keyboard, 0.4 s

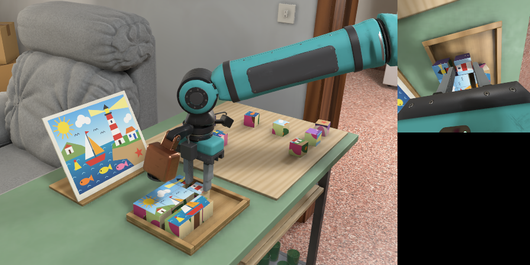R 3 512 836, 0 100 0, 79 0 -62, 43. Camera 577, 0 42 91, 100 -1 0

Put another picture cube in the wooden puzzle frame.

> d51 r23 w45
